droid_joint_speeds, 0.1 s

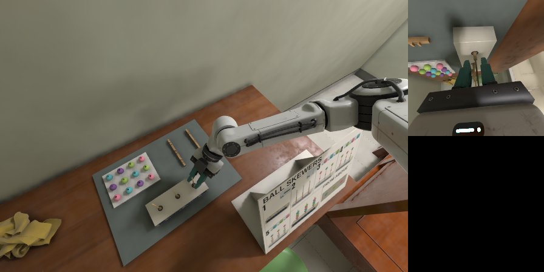R joints 62 67 -126 120 83 -45 -53, 647 115 83, -19 62 -77, -96 -29 0, 24. Torso joints 563. Base. Head -30 60. Camera 500 162 667, 43 -25 -87, -50 -87 0

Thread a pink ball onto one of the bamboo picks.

[0.03, 0.10, 0.09, 0.17, 0.02, -0.06, 0.12, 0.74, 0.002, 0.000, 0.000, 0.00, 0.00, 0.00]
